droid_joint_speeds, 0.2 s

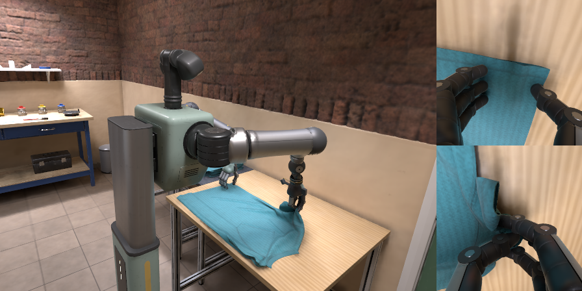R joints 93 26 -118 79 -60 1 145, 626 -185 63, 13 -1 -99, 99 0 13, 0, tips 0 4 139, 23 -8 140, 0 17 150, -23 -8 141. L joints 91 33 -122 78 -60 8 -43, 583 271 23, -2 0 -100, 100 1 -2, 57, tips 0 38 145, 23 -37 146, 0 -37 147, -23 -37 146. Torso joints 790. Base. Camera -406 -860 737, 59 75 -30, 79 -61 4

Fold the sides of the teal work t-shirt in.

[0.00, 0.00, 0.00, 0.00, 0.00, 0.00, 0.00, 1.00, 0.000, 0.000, 0.000, 0.000, 0.000, 0.000, 0.000, 0.000, 0.000, 0.000, 0.000, 0.000, -0.03, -0.02, 0.00, -0.04, 0.02, 0.00, -0.01, 0.54, 0.000, 0.000, 0.000, 0.000, 0.000, 0.000, 0.000, 0.000, 0.000, 0.000, 0.000, 0.000, 0.000, 0.000, 0.000, 0.00]
